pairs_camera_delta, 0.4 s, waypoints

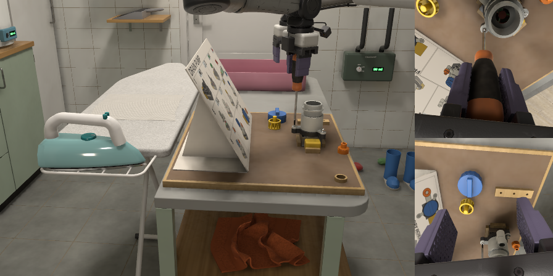R 263 -260 1441, 1 93 38, 99 -6 13, 70. L 247 -186 1217, 1 93 38, 42 34 -84, 29. Base. Camera 523, -1 -93 -38

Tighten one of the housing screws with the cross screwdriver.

R: position x=+0 y=+0 z=+0 | L: position x=+1 y=-1 z=+0 rotation rx=-0.8 ry=-49.4 rz=-20.0 grip=-29 | base forward=+0 left=+0 turn_left=+0.0
